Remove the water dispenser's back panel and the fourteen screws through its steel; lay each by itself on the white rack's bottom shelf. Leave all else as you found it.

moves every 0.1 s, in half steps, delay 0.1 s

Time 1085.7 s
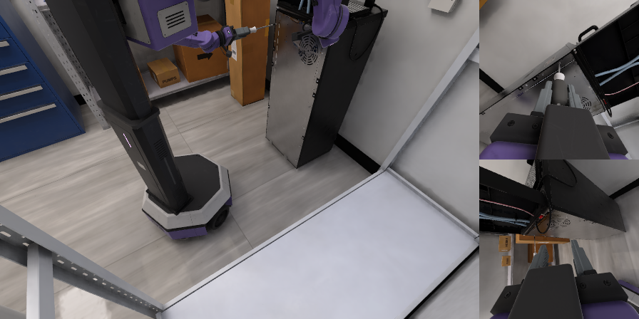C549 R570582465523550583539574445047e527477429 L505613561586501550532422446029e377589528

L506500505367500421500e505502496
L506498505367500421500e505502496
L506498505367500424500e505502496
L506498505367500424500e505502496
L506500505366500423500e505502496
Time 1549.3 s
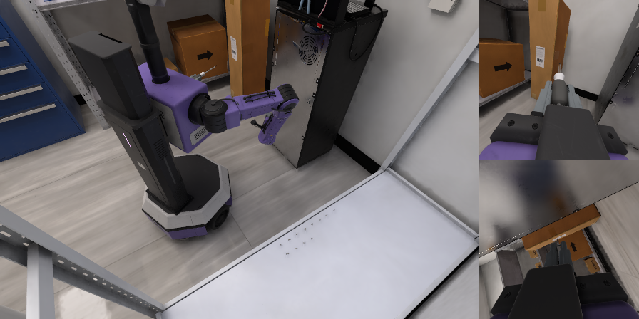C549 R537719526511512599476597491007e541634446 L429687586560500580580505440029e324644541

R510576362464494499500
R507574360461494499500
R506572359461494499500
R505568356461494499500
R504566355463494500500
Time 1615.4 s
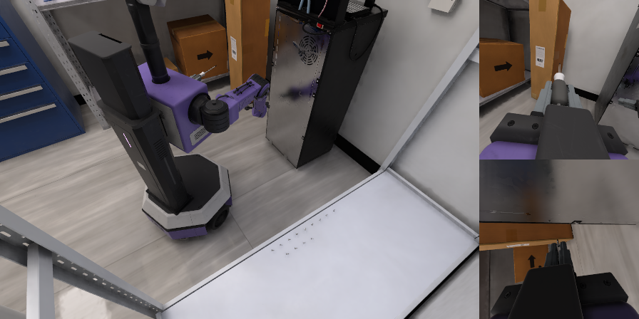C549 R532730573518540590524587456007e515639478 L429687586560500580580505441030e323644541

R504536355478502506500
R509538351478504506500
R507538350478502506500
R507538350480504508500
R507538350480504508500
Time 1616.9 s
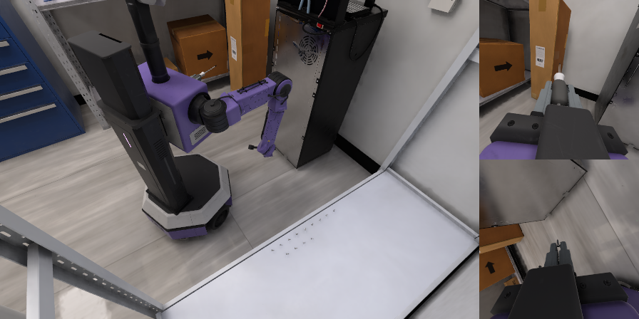C549 R536751485516575564510563423007e535626458 L429687586560500580580505441030e324644541

R504528347478504506500
R503528349480504508500
R501526348480504508500
R501524348478504506500
R501524345478502506500
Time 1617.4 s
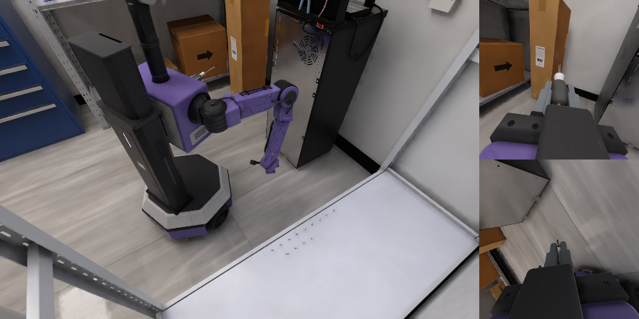C549 R537757455513584552505552415007e540630449 L429687586560500580580505440030e324644541

R501522345478502506500
R499522347478502506500
R498520346478504506500
R498518346478504506500
R498516346478504506500
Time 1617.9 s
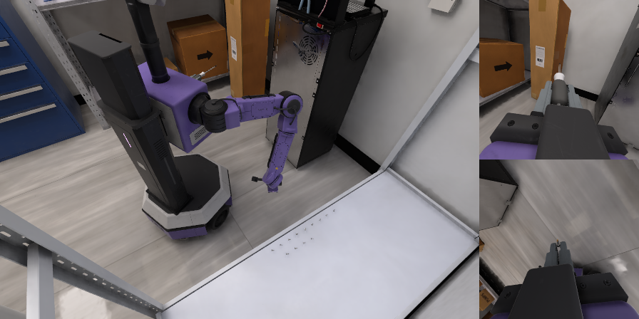C549 R537761424510592539502539408007e543635440 L429687586560500580580505440030e324644541

R498516346478504506500
R496514344480504508500
R496514344480504508500
R496512344478502506500
R496512344478502506500
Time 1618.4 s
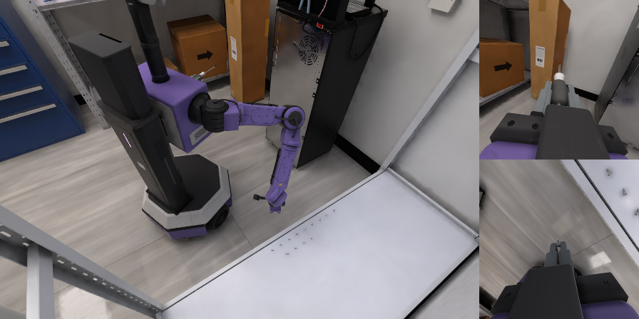C549 R537764394507596526498526403007e545643429 L429687586560500580580505440030e324644541

R495512346478502506500
R496512344479504505500
R496512344479504505500
R496512344478504506500
R495518349478502506500
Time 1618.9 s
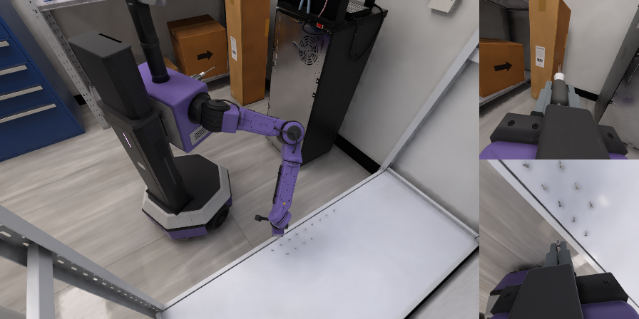C549 R536767366503599513496513401007e544652416 L429687586560500580580505440030e324644541

R497540367481502506500
R497564392485502504500
R500580428489502502500
R498582462
R499572487
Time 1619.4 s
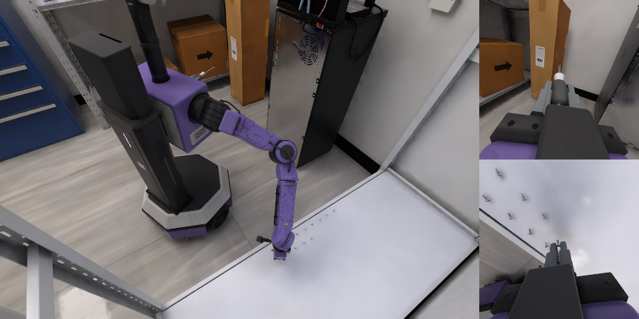C549 R536777340499600502494501400007e537664402 L429687586560500580580505440030e324644541

R497556498
R498536503
R499520502
hold
hold
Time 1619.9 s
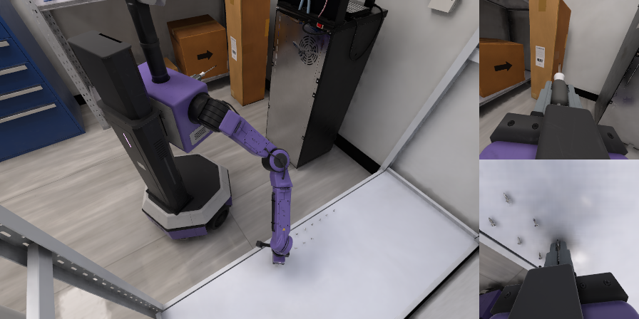C549 R536786339500600500493500400007e530673400 L429687586560500580580505441030e324644541

hold
hold
R500498500500500500516 L526468499491500496500
R500494500 L553438499480498490500
R500476500 L576412498472498487500
R502450501 L582402495469498485500e528522523
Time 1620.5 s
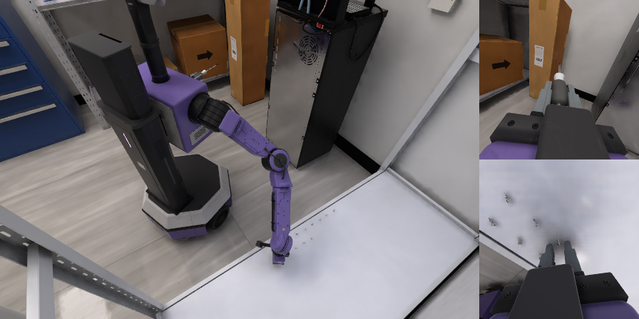C549 R536786339500600500494500400023e530673400 L433681586559503581581499441030e324644542

R505416506500498500500 L585400495469498485500
R508390516501498498500 L586398493470498483500
R521390542501496496500 L586398493470498483500
R536402570502494494500 L586398493469500485500
R551422596503490490500 L586398493467500484500
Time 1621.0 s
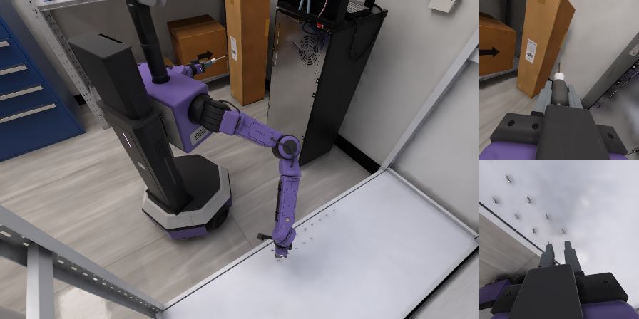C549 R538769343501600500495500400023e540660405 L450662585558514580581478446030e333650548

R562436609504488488500 L586398493467500484500e604520548
R568444618502488487500 L586398490467498484500e613502549
R571448620502488487500 L585398488467498484500e614482547
R570448622502488487500 L583396484467498484500e617466543
R569448623502488487500 L582396478467498484500e618460535
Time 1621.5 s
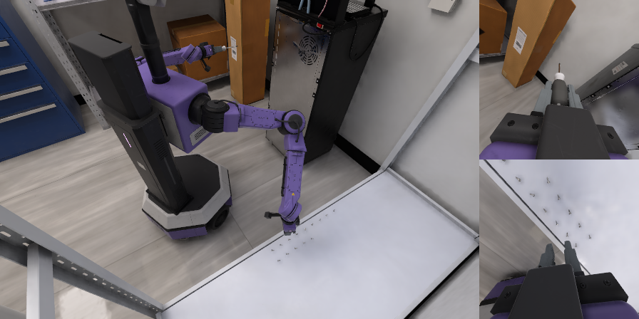C549 R549757365509600502503501400023e545646424 L467642584559526577578458454030e354652558

R563444624502488487500 L580396474466498483500e620460525
R560440625502488487500 L579396468467498481500e622456516
R556436624502486487500 L577396462465498480500e615450509
R553434625502486487500 L575396458464498482500e616442500
R548430625502488487500 L572396451462498480500e612436492
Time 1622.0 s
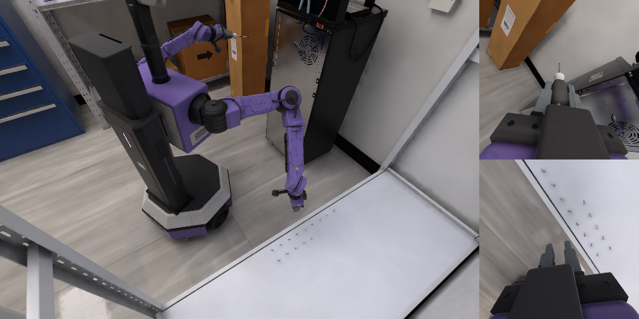C549 R561745389517598504511502401023e542633444 L483621579561536571573439468030e378644563

R542426624502488487500 L570396447462498480500e608434484
R537422623504488488500 L568396440462498480500
R532420619504488488500 L566398436462498480500
R528418619503488490500 L563398432461496479500
R525416616501488488500e418430566 L562400431461496479500
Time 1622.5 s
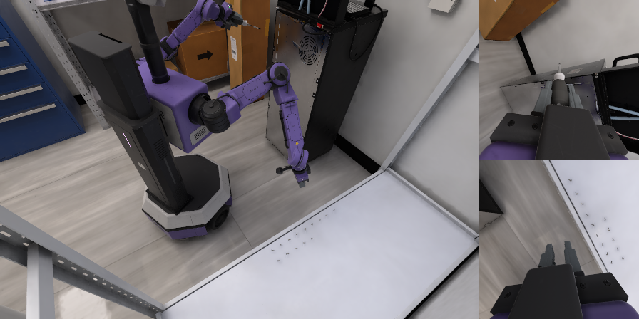C549 R569730414525597507520502402023e532617460 L497601569565546561564424488030e399630560

R524412618501488488500 L563400430461496479500e572416451
R522412617501490488500 L561400428461498479500e560410447
R522412617503490490500 L559402432464498479500e550410445
R520412616503490490500 L554408435465498480500e538410444
R519414617503488490500e419424506 L547420445470498483500e529422447
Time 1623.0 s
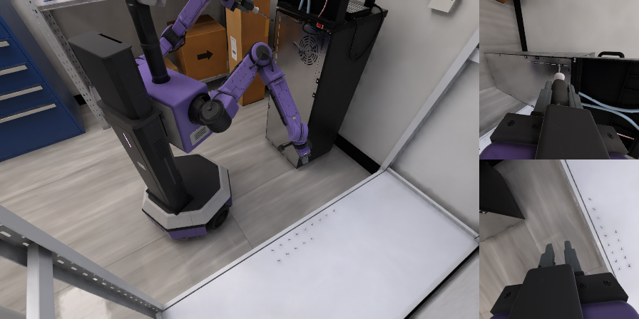C549 R573713437532594510527501404023e514603472 L510582555570552549553416512030e413613551

R518418612503488490500e437414482 L537436455476498485500e521440454
R515438582501492491500e460430474 L523458472
L512478487492500494500
L505492496
hold
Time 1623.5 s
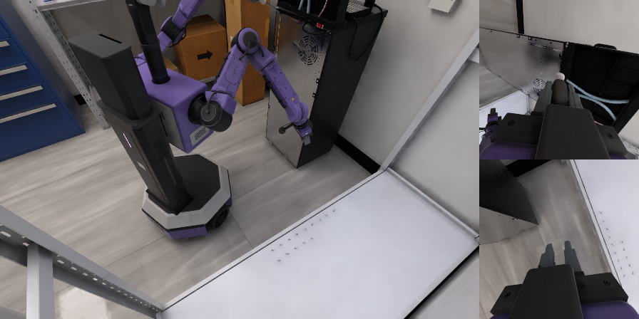C549 R576701454537592513532500405023e502590471 L516572548573553543547415524030e418602542

L500498500
hold
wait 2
L510502507
L519504514e502492494
L526506516
